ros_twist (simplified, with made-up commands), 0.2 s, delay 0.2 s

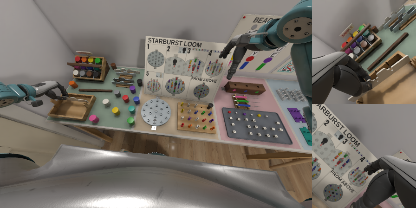R 495 -222 261, 0 0 -100, 100 0 0, 96, tips 15 -12 123, 21 106 124, 4 106 125. L 389 522 76, 8 0 -100, -100 -4 -8, 1, tips 15 -38 124, 21 -53 126, 4 -55 125. Base. Camera 139 7 532, 49 6 -87, 11 -99 0

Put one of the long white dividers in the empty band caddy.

right_twist: {linear: {x: 0.000, y: 0.000, z: 0.000}, angular: {x: 0.00, y: 0.00, z: 0.00}}
right_gripper: {position: 0.096}
right_thumb: {thumb_x: 0.000, thumb_y: 0.000, thumb_z: 0.000}
right_index: {index_x: 0.000, index_y: 0.000, index_z: 0.000}
right_middle: {middle_x: 0.000, middle_y: 0.000, middle_z: 0.000}
left_twist: {linear: {x: 0.001, y: -0.003, z: -0.016}, angular: {x: 0.00, y: 0.00, z: -0.02}}
left_gripper: {position: 0.000}
left_thumb: {thumb_x: 0.000, thumb_y: 0.000, thumb_z: 0.000}
left_index: {index_x: 0.000, index_y: 0.000, index_z: 0.000}
left_middle: {middle_x: 0.000, middle_y: 0.000, middle_z: 0.000}
cmd_vel: {linear: {x: 0.000, y: 0.000}, angular: {z: 0.00}}
